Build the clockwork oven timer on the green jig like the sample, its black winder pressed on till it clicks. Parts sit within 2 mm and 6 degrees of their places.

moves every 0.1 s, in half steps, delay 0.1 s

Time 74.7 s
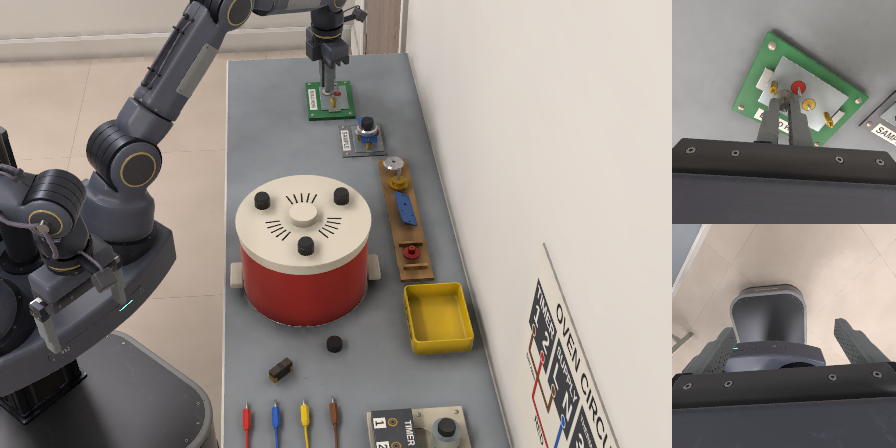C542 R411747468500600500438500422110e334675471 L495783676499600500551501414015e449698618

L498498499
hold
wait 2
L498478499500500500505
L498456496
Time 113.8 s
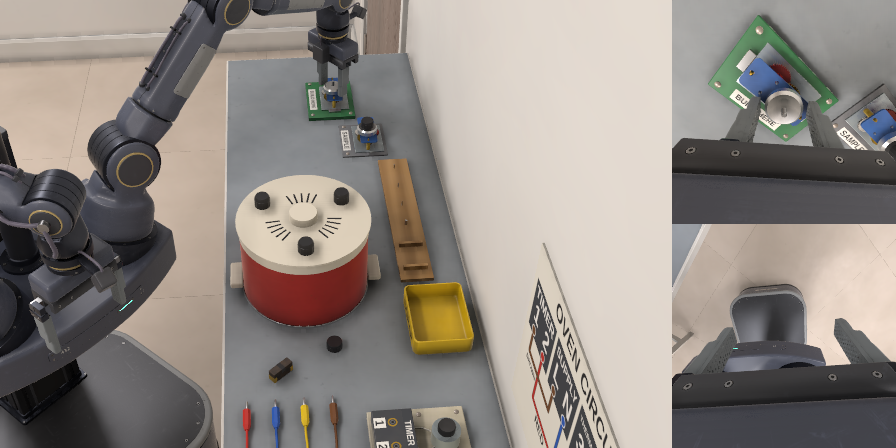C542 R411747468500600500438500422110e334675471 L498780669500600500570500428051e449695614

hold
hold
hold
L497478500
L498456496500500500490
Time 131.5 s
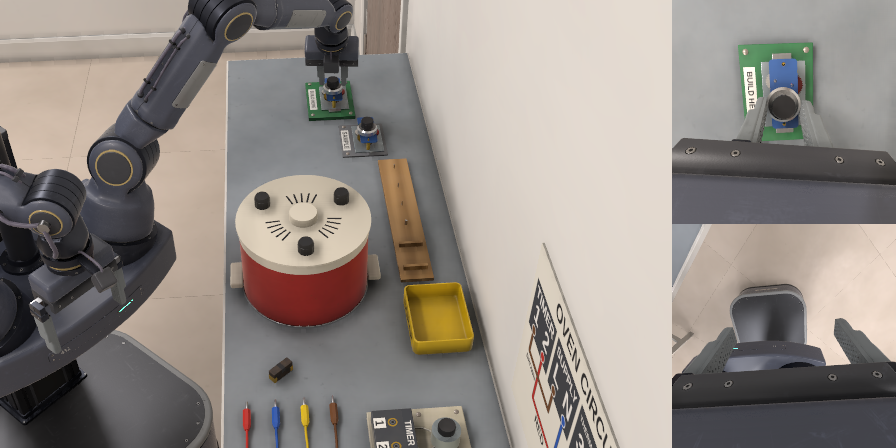C542 R411747468500600500438500422110e334675471 L498775669501594534600500497036e452689593

L497462497500500500540
L497444488500500500540
L496436476500500500540
L496440461500500500540
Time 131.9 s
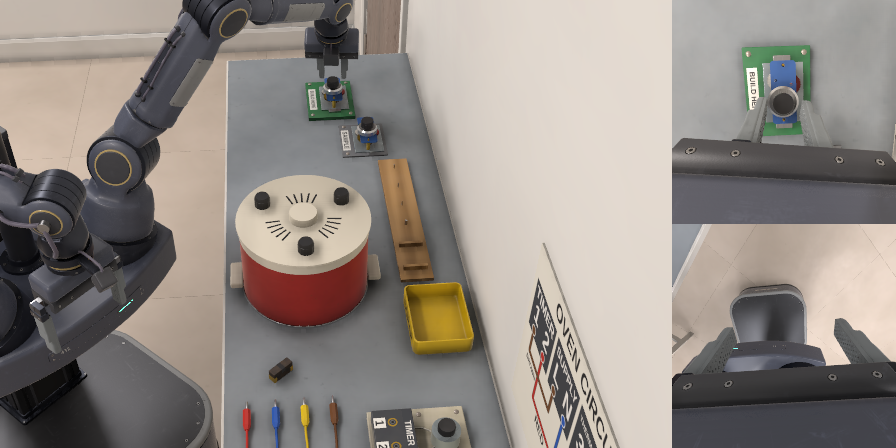C542 R411747468500600500438500422110e334675471 L498769668501594534600500497036e449687592

L494454454500500500540
L495470455500500500534
L496482466
L498492483
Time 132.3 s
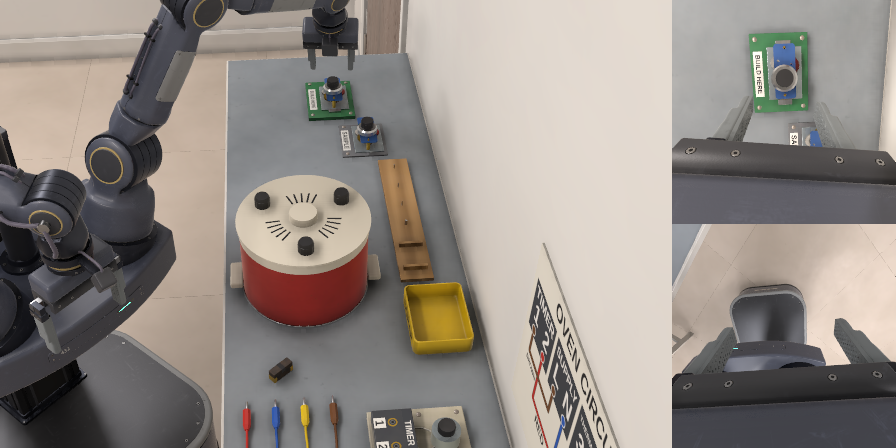C542 R411747467500600500438500422110e334675471 L498759658502594534600500497080e439680590

hold
hold
hold
hold
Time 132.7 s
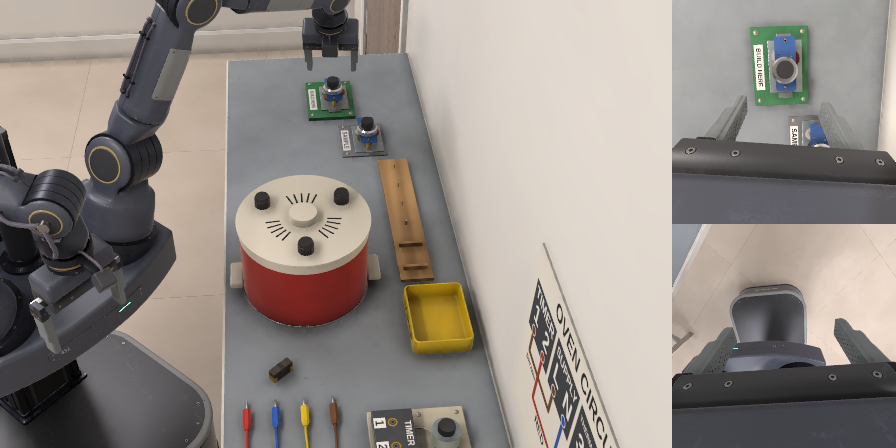C542 R411747468500600500438500422110e334675471 L498758657501594534600500497080e439680590

hold
hold
hold
hold
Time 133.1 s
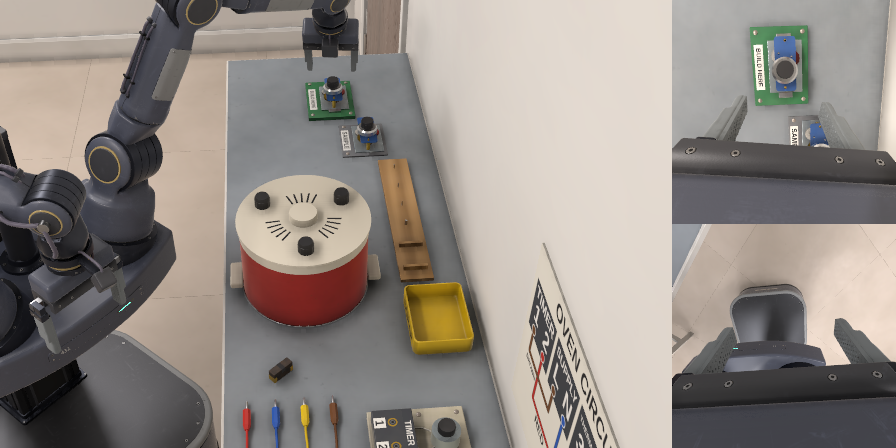C542 R411747467500600500438500422110e334675471 L498758657501594534600500497080e439680590

hold
hold
hold
hold
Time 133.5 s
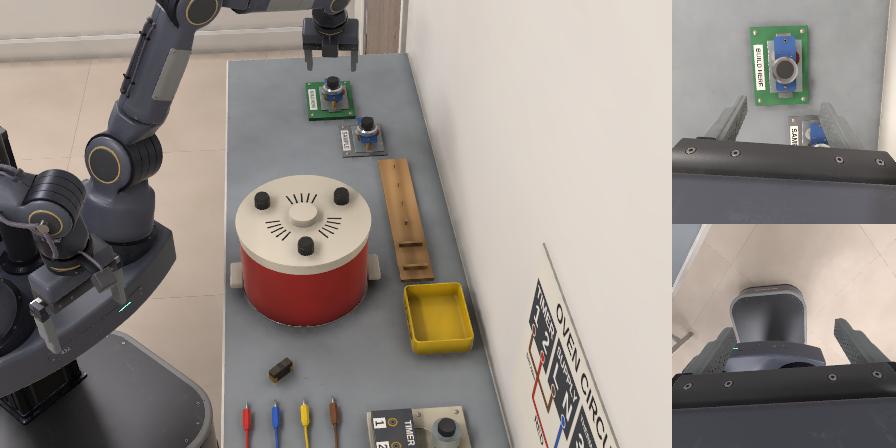C542 R411747467500600500438500422110e334675471 L498758657501594534600500497080e439680590

done
